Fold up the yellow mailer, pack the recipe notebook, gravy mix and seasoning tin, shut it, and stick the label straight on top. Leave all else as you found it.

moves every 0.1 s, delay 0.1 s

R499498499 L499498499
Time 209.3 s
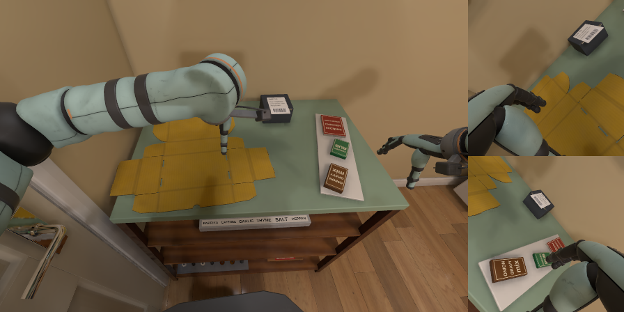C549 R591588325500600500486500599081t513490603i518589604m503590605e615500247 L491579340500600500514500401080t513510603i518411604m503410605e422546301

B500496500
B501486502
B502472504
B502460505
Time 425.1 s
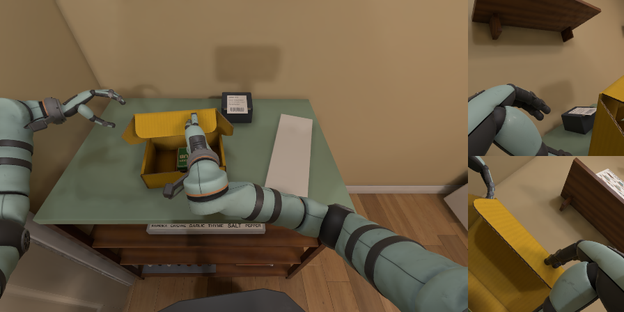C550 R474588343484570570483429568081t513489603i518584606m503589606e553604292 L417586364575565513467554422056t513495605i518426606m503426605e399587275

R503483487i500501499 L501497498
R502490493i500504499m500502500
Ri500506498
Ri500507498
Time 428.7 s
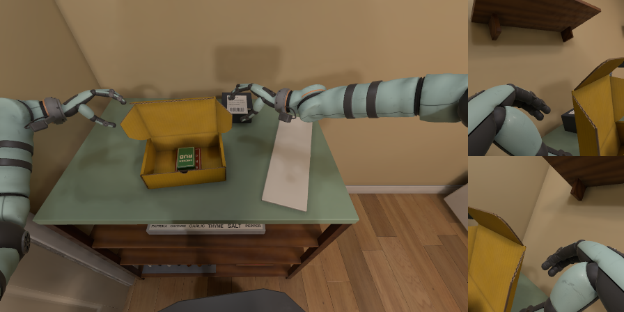C550 R501585373427568503451445567056t513505605i518573606m503574605e591537310 L418586364575565514467554422056t513495605i518426606m503426605e399587274

R490501509495491503500 L512498498500499500500
R489500503497495502500 L511498499
R490499499499498501500 L507498499
L504497498500500500500
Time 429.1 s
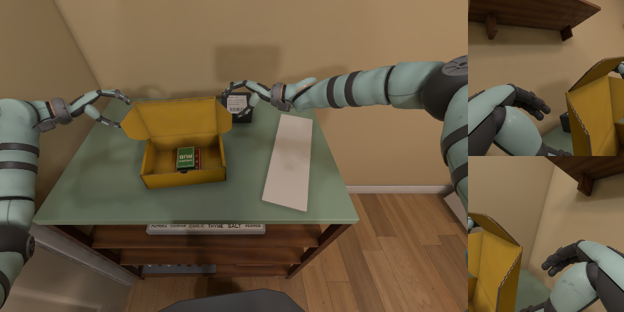C550 R496586376425565490445447564056t513505605i518573606m503574605e578535314 L422586364574565514468553422056t513495605i518426606m503426605e400590273

R499499498
hold
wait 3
R500499498 L500498499
hold
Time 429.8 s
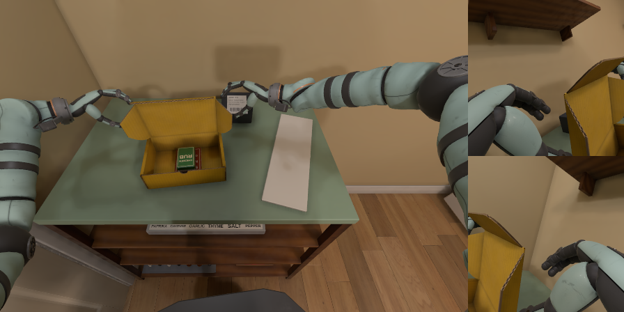C550 R496586376425565490445447564056t513505605i518573606m503574605e578535315 L422586364574565514468553422056t513495605i518426606m503426605e400590273

R500499499 L500499499
hold
hold
R495498497 L506498500
R489498496500501500500 L512498501
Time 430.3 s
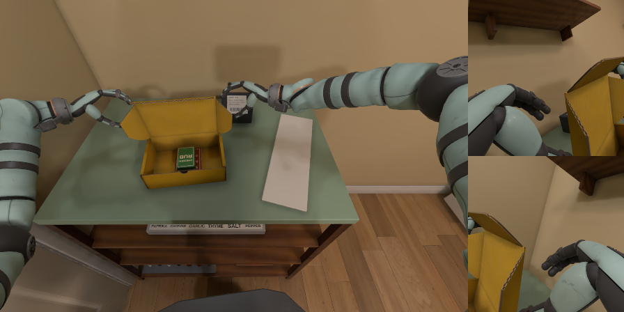C550 R496586376425565490445447564056t513505605i518573606m503574605e578535315 L422586364574565514468553422056t513495605i518426606m503426605e400590274

R485498494501501500500 L518498500501501500500
R482499491503500501500 L521499498503501500500
R483500488507500501500 L520500494506500501500
R486501486510500501500 L518501491509500502500
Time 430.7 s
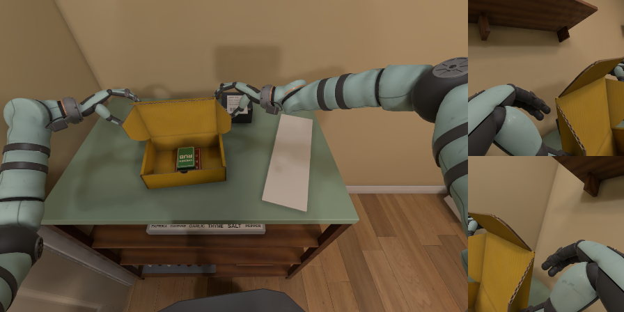C550 R488586373424565492446444563056t512504605i518573606m503574605e577538315 L430586364574565515467556424056t512495605i518426606m503426605e404594272

R490502484512500502500 L515502488512500501500
R493504483514500503500t500501500 L512504486514500501500
R498506482516500503500 L508506484516500502500
R501508482518500503500t501502499 L505508482518500502500
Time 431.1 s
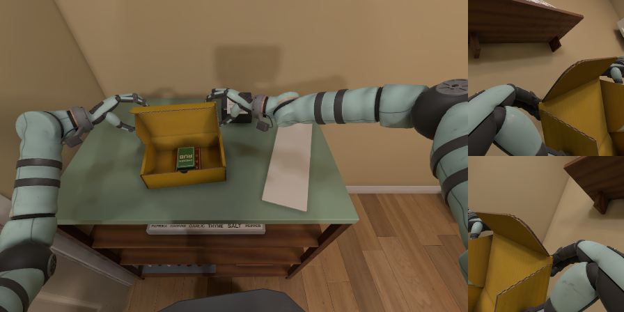C550 R484588368423564503447434553057t512504605i518573606m503574605e582546314 L435587361573564526466566433056t512495605i518426606m503426605e407600268

R502509482519500503500 L504509482519501502500
R502510482518500503500 L504510483519501502500
R502511483518500503500t502500500 L503512483519500502500t502499500e520517487
R502512484519500503500 L503512484519500503500e521515488
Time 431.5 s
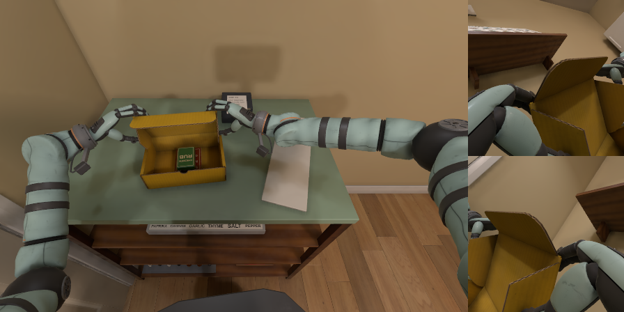C550 R485592361421557520450420533056t512505604i517574606m503574605e589561309 L437591354570557543463581454056t512495604i518426606m503426605e413609260

R502514484519500503500 L503513486518500503500
R501514486518499503500t503500501 L502514487518501502500e511509489
R501512489514499503500 L502512489515501502500e503506490
R500508492510500502500 L501508493510500501500e501503494
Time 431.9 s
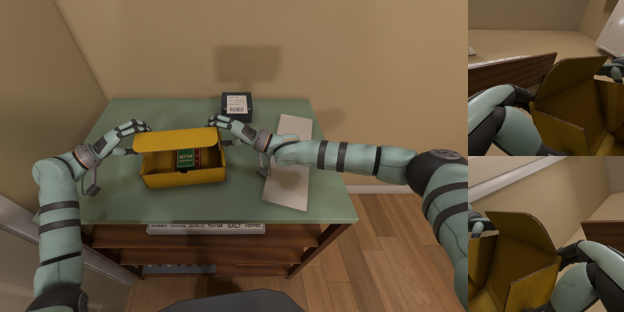C550 R486597356418546535454412508056t512505604i517575606m503574605e591573305 L437597348568546557459588478056t512495604i518426606m503426605e420615254

R499504495505500501500i501498500 L501504496505500500500
Lt502499500
hold
R500499499500500500500
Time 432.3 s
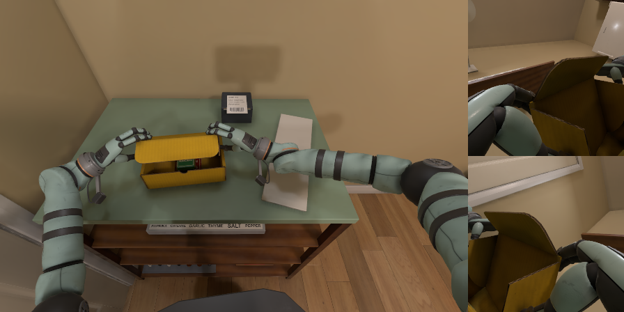C550 R486600354417541539455410500056t512505605i518574605m503574605e591576303 L438600347567541562458590487056t512495604i518426606m503426605e421616252

Ri500499499 L500498499t502502500i500497500m500497500
L497498498t502509500i500492500m500492500
L493496498t502516499i500489500m500487500
Ri500499500 L487491497500501500500t502517497i500491499m500488500
L483484497t500510497i500493498
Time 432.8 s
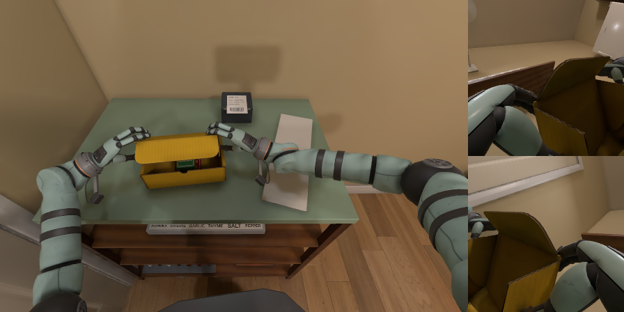C550 R486600354418541539455411500056t513505605i518574605m503574605e591576303 L435599346567541561458590486079t514507604i518416606m503416606e418615252

Ri500499501 L485476499499500502500t499502500
L491473501496498505500t498498501
L499480505491496511500
L507488510487495516500
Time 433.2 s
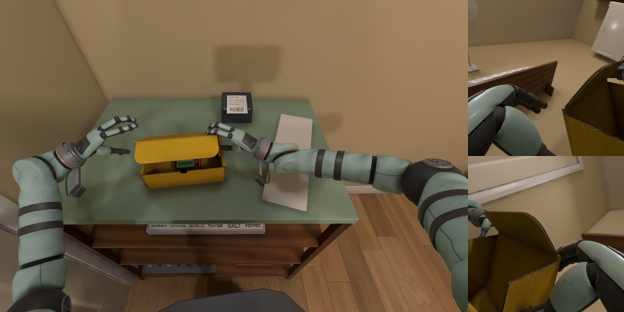C550 R486600354417541539455411500056t513505605i518574605m503574605e591576303 L430591346565546560454587484080t513512603i518415605m503411605e412612253

Ri500498500 L511494513484494519500
L512499514483493520500e483480518
L512500515483493521500e486477523
L513500515482493521500e487472528
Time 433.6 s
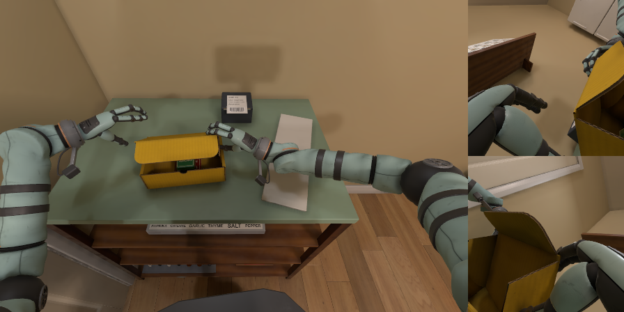C550 R486600354417541539455411500056t513505605i518574605m503574605e591576303 L433589352544574551436566460080t513511603i518415605m503411605e404605259

L513500515482493521500e491468531
L513500515483493522500e498465534
L513501516483493522500
L513501516482492521500
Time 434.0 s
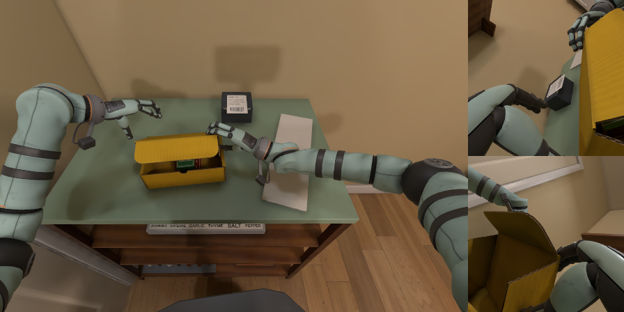C550 R486600354418541539455411500056t513505605i518573605m503574605e591576303 L438591359512595530425529440080t513511603i518415605m503411605e400592272

Rt501500500 L513501516482492521500
L513502516483493521500
Ri500499500 L513502516483493521500
L513503515483493520500
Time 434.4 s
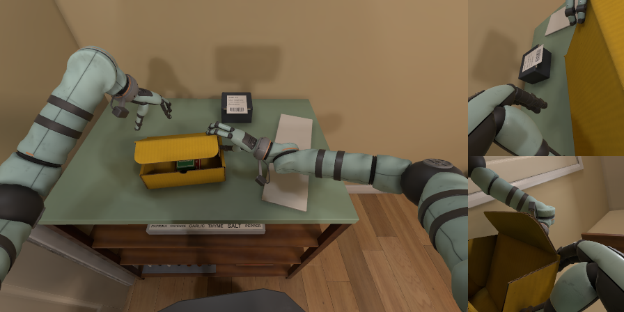C550 R486600354418541539455411500056t513505605i518573605m503574605e591576303 L443593366475597499432481429080t513511603i518415605m503411605e412570292

L512507512486496518500
L510513508489499514500
R499498498 L507522502493502508500
L505528498497505503500
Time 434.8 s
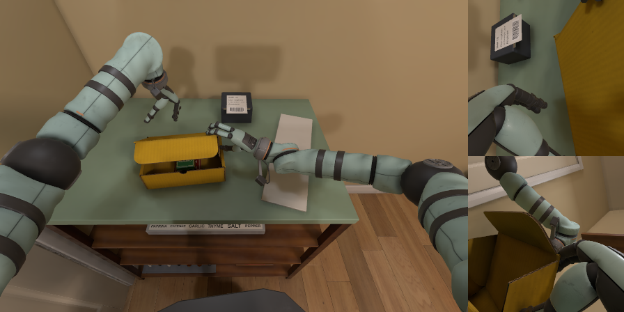C550 R486600354417541539455411500056t513505605i518574605m503574605e591576303 L446596371454586478444453432080t513511603i518415605m503411605e426561299

L503526496500507500500
L502520495501507498500
Rt501500500 L501513495500506498500
L500507496500504499500
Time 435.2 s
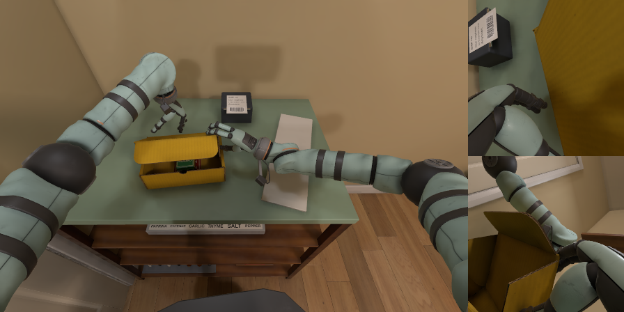C550 R486600354418541539455411500056t513505605i518574605m503574605e591576303 L448607370450585480439450438080t513511603i518415605m503411605e429565298

hold
hold
hold
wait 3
L499499497
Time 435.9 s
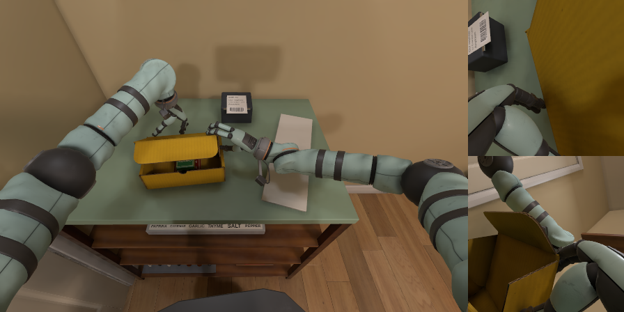C550 R486600354417541539455411500056t513505604i518573605m503574605e591576303 L448610370450585482437450440080t513511603i518415605m503411605e428567298

Rt500500499
L499498498
hold
Rt501501500
